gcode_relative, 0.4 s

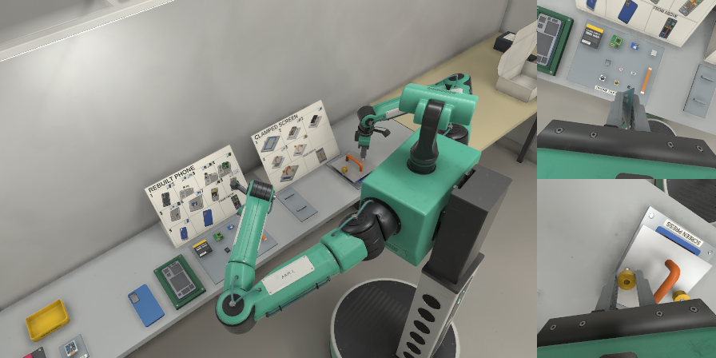R 467 -354 72, 0 -1 -100, -48 88 0, 27. L 485 330 235, 41 0 -91, -1 -100 0, 11. Base. Camera -288 865 1357, 54 -45 -71, -71 -70 -9

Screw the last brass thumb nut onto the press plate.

T1 G91 G1 X-0.4 Y0.4 Z-8.3 A0.0 B0.0 C0.0 S0.7
T2 G91 G1 X0.0 Y0.0 Z0.0 A0.0 B0.0 C0.0 S9.8
